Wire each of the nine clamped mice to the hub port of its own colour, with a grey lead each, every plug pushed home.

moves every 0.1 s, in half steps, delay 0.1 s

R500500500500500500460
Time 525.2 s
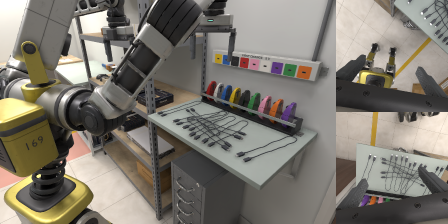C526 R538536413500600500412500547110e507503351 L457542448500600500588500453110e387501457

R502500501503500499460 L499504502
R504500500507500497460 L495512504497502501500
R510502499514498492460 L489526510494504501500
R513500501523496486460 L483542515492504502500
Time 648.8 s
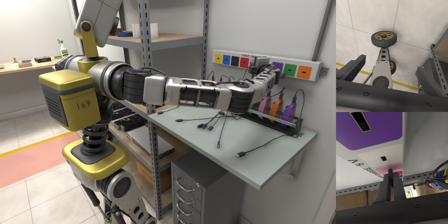C526 R606560496502501600500600499008e555559390 L390727500509592463580515558110e376605510

R515500512
R517500512
R521500514500506500500
hold
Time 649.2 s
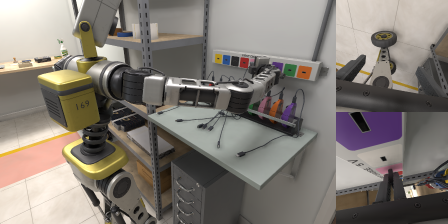C526 R606560496503501600499600499008e555559391 L390727500509592463580515558110e376605510

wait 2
R522500516
R524500517
hold
R524500517503508499500
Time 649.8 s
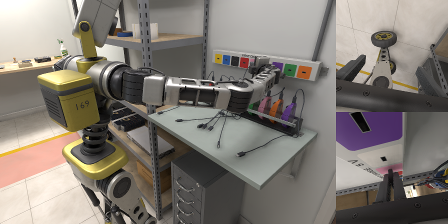C526 R606560497502501600499600499008e555559391 L390727500510592463580515558110e376605510

hold
hold
R516498510500504500500
R511498506500502500500
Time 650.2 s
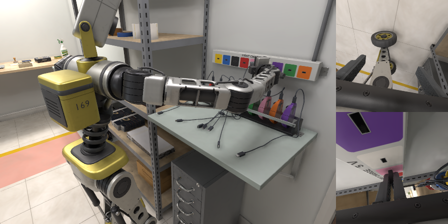C526 R606560497503501600500600499008e555559391 L390727500509592463580515558110e376605510

R506498502502500501500
R503498499502500501518
R501498498
hold
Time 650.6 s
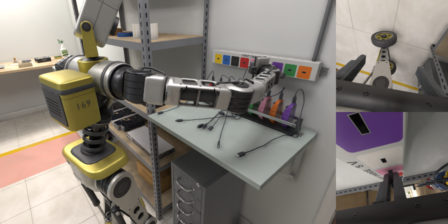C526 R607559497503500600500600500024e555559390 L390727500509592462580515558110e376605510

hold
hold
hold
R497502473
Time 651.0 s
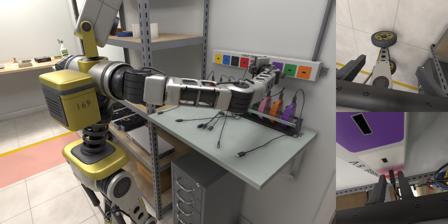C526 R607559497503500600500600500026e555560390 L390727500509592463580515558110e376605510

R491502443499500497503
R471504421489504483500
R448510420481508465500
R443512441476510455500
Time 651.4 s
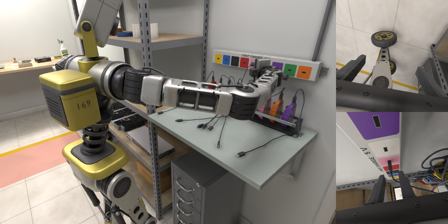C526 R601561482507507599513599492029e552557371 L390727500509592462580515558110e376605510

R450510467472508454500
R456508482470506453500
R461508486471504457500
R464508487473502463500
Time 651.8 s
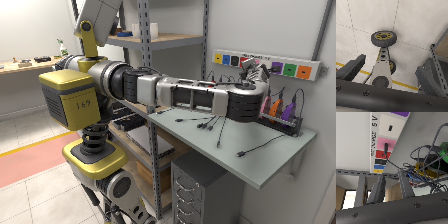C526 R590563476519525595547583469029e547550359 L390727500509592463580515558110e376605510

R468508488474502465500
R464510489471500462500
R458512487464498457500
R456514486460498453500
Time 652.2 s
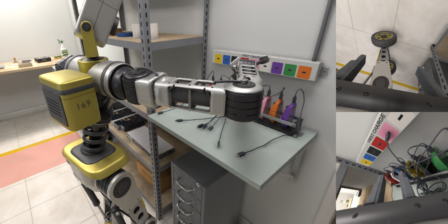C526 R581565473528539587569555453029e545548356 L390727500509592463580515558110e376605510

R452522491453494449500
R450530497445490446500
R452538508441486447500e522480546
R459544519437482450500
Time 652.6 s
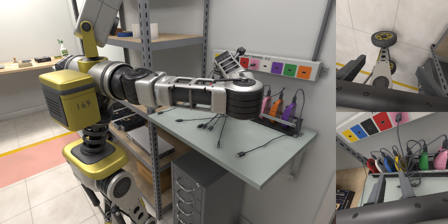C526 R570572473542558570585502448029e548546361 L390727500509592463580515558110e376605510

R471548528436478453500
R477554534434476459500
R481554536432474465500e522468616
R483552536431472468500
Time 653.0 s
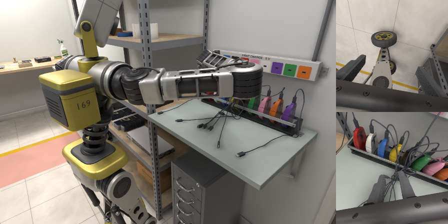C526 R566582479550572549587459471029e554540382 L390727500509592463580515558110e376605510

R484550537431470473500
R484554537430468477500
R490556533428466482500
R496560528428466489500
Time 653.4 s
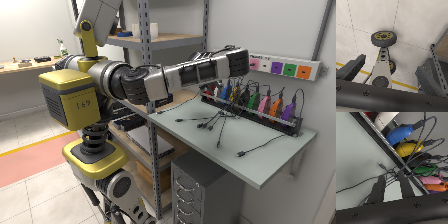C526 R563594487556580520578441520029e552536408 L390727500509592462580515558110e376605510

R504570523432466494500
R515580518437468498500
R521572508458478499500
R521556501483490500500
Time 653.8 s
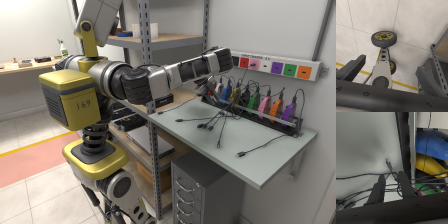C526 R566611491557582494567458560029e547541427 L390727500509592462580515558110e376605510

R515532499
R506512500500500500500
R500500500
hold
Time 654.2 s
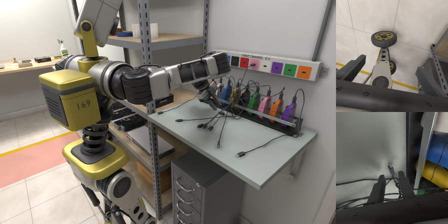C526 R567614491557582494567458561029e547544427 L390727500509592463580515558110e376605510

hold
hold
R512508496501498509492
R522516493501498520500
R527524491501498526500
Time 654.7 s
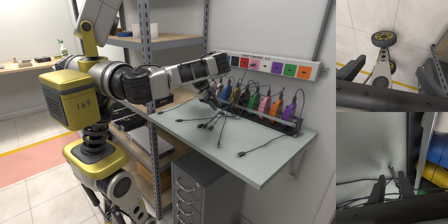C526 R569615490553585495569461561021e548545425 L390727500509592462580515558110e376605510

R522528493502496524500
R517528495501496515500
R511524498
R506516500
